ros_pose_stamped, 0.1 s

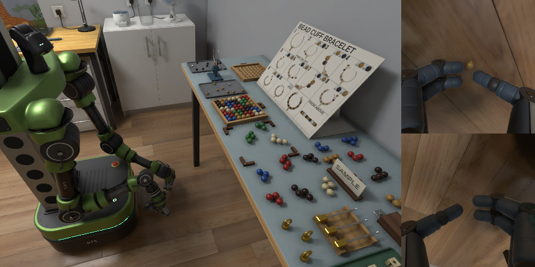R 377 -246 224, 0 1 -100, -58 82 0, 13, tips 0 -16 129, 12 14 130, -12 14 130. L 463 66 18, -2 -3 -100, 59 81 -3, 12, tips 0 15 129, 12 -14 131, -12 -14 130. Base. Camera 398 -950 1308, 20 75 -63, 97 -26 0
right_pose: {position: {x: 0.3773, y: -0.2462, z: 0.2237}, orientation: {x: -0.302, y: 0.953, z: 0.003, w: 0.001}}
right_gripper: {position: 0.0126}
right_thumb: {thumb_x: 0.0000, thumb_y: -0.0155, thumb_z: 0.1292}
right_index: {index_x: 0.0115, index_y: 0.0142, index_z: 0.1304}
right_middle: {middle_x: -0.0115, middle_y: 0.0142, middle_z: 0.1304}
left_pose: {position: {x: 0.4632, y: 0.0662, z: 0.0176}, orientation: {x: -0.308, y: -0.951, z: 0.015, w: 0.004}}
left_gripper: {position: 0.0123}
left_thumb: {thumb_x: 0.0000, thumb_y: 0.0152, thumb_z: 0.1292}
left_index: {index_x: 0.0115, index_y: -0.0143, index_z: 0.1308}
left_middle: {middle_x: -0.0115, middle_y: -0.0142, middle_z: 0.1304}
base: {forward: 0.0000, left: 0.0000, turn_left: 0.000}

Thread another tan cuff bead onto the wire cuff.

right_pose: {position: {x: 0.3773, y: -0.2461, z: 0.2238}, orientation: {x: -0.302, y: 0.953, z: 0.003, w: 0.001}}
right_gripper: {position: 0.0130}
right_thumb: {thumb_x: 0.0000, thumb_y: -0.0158, thumb_z: 0.1293}
right_index: {index_x: 0.0115, index_y: 0.0144, index_z: 0.1302}
right_middle: {middle_x: -0.0115, middle_y: 0.0144, middle_z: 0.1302}
left_pose: {position: {x: 0.4636, y: 0.0676, z: 0.0170}, orientation: {x: -0.283, y: -0.959, z: 0.015, w: 0.004}}
left_thumb: {thumb_x: 0.0000, thumb_y: 0.0149, thumb_z: 0.1291}
left_index: {index_x: 0.0115, index_y: -0.0144, index_z: 0.1307}
left_middle: {middle_x: -0.0115, middle_y: -0.0143, middle_z: 0.1304}
base: {forward: -0.0001, left: 0.0000, turn_left: 0.000}
